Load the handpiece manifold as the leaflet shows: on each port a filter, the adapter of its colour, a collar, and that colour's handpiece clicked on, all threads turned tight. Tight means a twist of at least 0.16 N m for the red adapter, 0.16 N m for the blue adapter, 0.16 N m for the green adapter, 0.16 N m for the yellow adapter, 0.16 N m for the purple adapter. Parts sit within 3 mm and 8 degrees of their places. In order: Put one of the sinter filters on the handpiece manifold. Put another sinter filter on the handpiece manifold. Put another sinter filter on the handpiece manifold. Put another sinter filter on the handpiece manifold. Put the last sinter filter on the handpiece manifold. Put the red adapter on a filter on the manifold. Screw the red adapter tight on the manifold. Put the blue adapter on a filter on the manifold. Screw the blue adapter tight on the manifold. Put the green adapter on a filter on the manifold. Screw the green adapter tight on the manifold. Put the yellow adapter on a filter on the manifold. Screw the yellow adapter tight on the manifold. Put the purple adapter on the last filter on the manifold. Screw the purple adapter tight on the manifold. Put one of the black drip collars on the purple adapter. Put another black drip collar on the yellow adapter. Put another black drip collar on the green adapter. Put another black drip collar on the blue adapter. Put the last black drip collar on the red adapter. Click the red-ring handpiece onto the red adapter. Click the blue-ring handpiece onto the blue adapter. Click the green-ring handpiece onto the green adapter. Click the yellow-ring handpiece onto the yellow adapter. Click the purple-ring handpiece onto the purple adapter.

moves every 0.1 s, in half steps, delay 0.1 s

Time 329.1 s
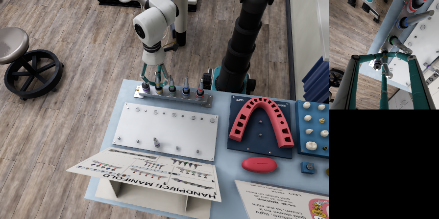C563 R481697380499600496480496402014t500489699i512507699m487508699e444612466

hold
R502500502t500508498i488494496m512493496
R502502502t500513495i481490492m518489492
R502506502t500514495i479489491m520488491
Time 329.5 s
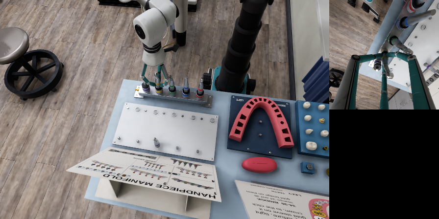C563 R481697380499600496480496402014t500489699i512507699m487508699e444612466

R502510502t500514495i479488491m521488491
R502512502
R502516502i480489492
R502518502m520488491
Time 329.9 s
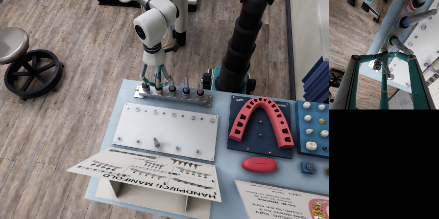C563 R481698380499600496480496402012t500490698i512507699m487508698e444612466

R502518502
Rt500515495i480489492m519489493
hold
R500508502
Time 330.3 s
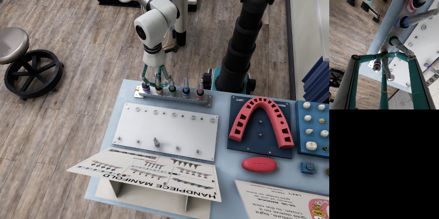C563 R481698380499600495480495402012t500490698i511506698m487508698e444613465

R500502502
R500502502
hold
hold
